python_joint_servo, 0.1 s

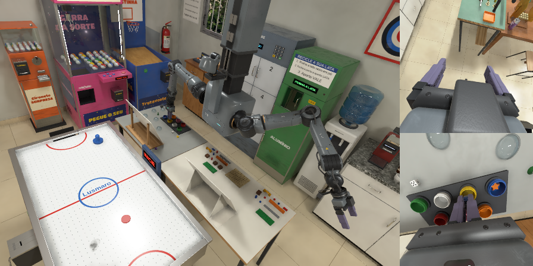R joints -12 104 -86 91 9 12 -90, 15 -691 84, 0 0 -100, 4 -100 0, 10. L joints 54 145 -86 95 -44 -11 148, -50 892 453, -10 70 -71, 99 14 0, 94. Torso joints 545. Base. Camera 968 933 1322, -52 -61 -60, -82 56 13
right.servo_j([-0.218, 1.809, -1.500, 1.591, 0.152, 0.213, -1.564])
right.gripper.move(0.010)
left.servo_j([0.945, 2.534, -1.505, 1.663, -0.766, -0.187, 2.581])
left.gripper.move(0.094)
torso.move(0.545)
base.move(0.000, 0.000, 0.000)

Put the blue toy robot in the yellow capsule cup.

right.servo_j([-0.229, 1.793, -1.500, 1.567, 0.163, 0.221, -1.621])
right.gripper.move(0.008)
